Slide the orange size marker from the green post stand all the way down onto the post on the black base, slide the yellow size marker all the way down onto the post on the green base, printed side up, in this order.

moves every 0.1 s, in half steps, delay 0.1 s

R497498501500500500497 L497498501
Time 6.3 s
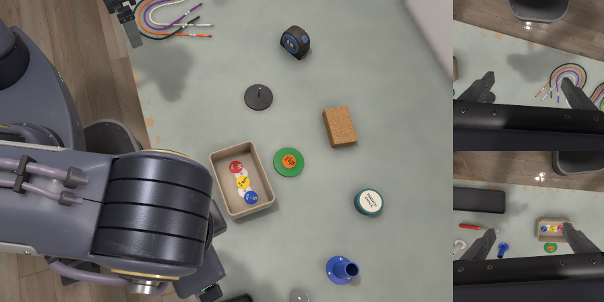C570 R488613262500600500454500589110e410553271 L451629365500600500454500589110e381553395

R502500505500498500500
R508506512497494501487
R519514524494488504500
R532524539491480505475
R543532549488474508500
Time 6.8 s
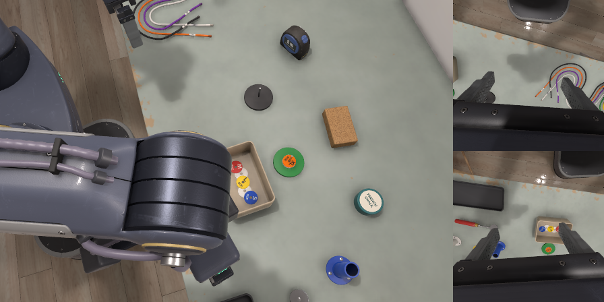C570 R493617267497600496446502584085e416554271 L451629365500600500454500589110e381553395

R548536553486472507488
R550542559486470507500
R552542559487468509489
R551542557487468509500
R551546557486468507488
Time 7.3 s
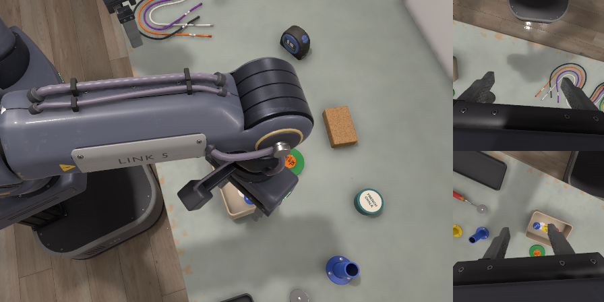C570 R508628282492598481424506565062e437560275 L451629365500600500454500589110e381553395

R549546556486470507500
R549546556486470507489
R549550556485468508500
R548550553487470509500
R546554552488470508500
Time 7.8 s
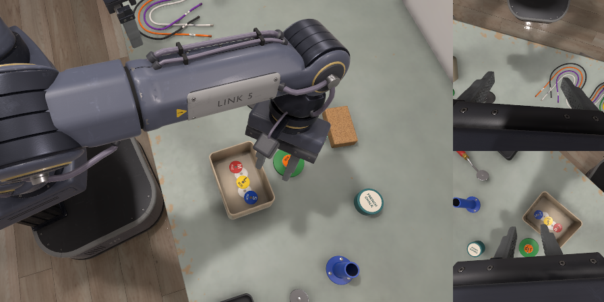C570 R522642297491594466408506539038e456571287 L451629365500600500454500589110e381553395

R545558550486468507500
R541560545486470507500
R538568542486470507500
R526562530489474506500
R516556518491478505500
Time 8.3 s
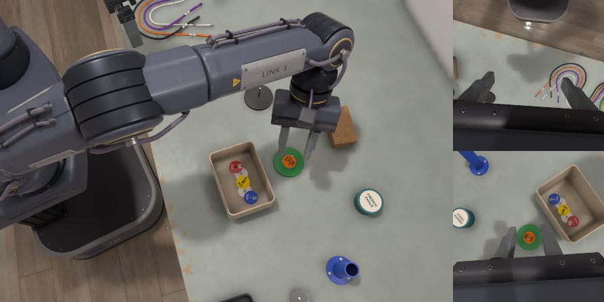C570 R533660309496588453401501511038e469586301 L451629365500600500454500589110e381553395

R507540510495486502500
R499526502497494501500
R497514501
hold
hold
